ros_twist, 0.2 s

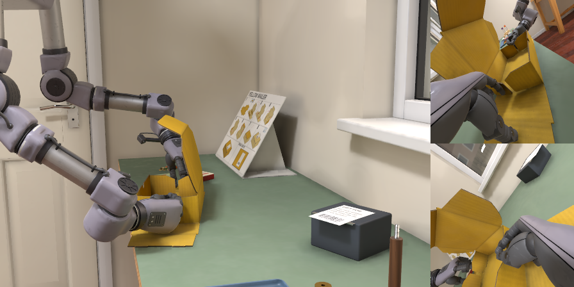R 354 -78 863, 11 99 -2, 97 -11 -21, 0, tips 13 42 124, 20 47 123, 5 45 63, -12 43 56, -28 40 51. L 386 195 830, 13 -13 -98, -39 90 -17, 49, tips 15 -2 125, 24 -88 126, 5 -44 74, -11 -40 66, -27 -38 59. Base. Camera 366 -1242 1180, 8 98 -16, 100 -9 -1

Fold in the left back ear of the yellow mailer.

right_twist: {linear: {x: 0.000, y: 0.000, z: 0.000}, angular: {x: 0.00, y: 0.00, z: 0.00}}
right_gripper: {position: 0.000}
right_thumb: {thumb_x: 0.000, thumb_y: 0.000, thumb_z: 0.000}
right_index: {index_x: 0.000, index_y: 0.000, index_z: 0.000}
right_middle: {middle_x: 0.000, middle_y: 0.000, middle_z: 0.000}
right_ring: {ring_x: 0.000, ring_y: 0.000, ring_z: 0.000}
right_little: {little_x: 0.000, little_y: 0.000, little_z: 0.000}
left_twist: {linear: {x: 0.001, y: -0.118, z: 0.015}, angular: {x: -0.14, y: -0.44, z: 0.10}}
left_gripper: {position: 0.051}
left_thumb: {thumb_x: 0.000, thumb_y: 0.000, thumb_z: 0.000}
left_index: {index_x: 0.000, index_y: 0.000, index_z: 0.000}
left_middle: {middle_x: 0.000, middle_y: 0.000, middle_z: 0.000}
left_ring: {ring_x: 0.000, ring_y: 0.000, ring_z: 0.000}
left_little: {little_x: 0.000, little_y: 0.000, little_z: 0.000}
cmd_vel: {linear: {x: 0.000, y: 0.000}, angular: {z: 0.00}}
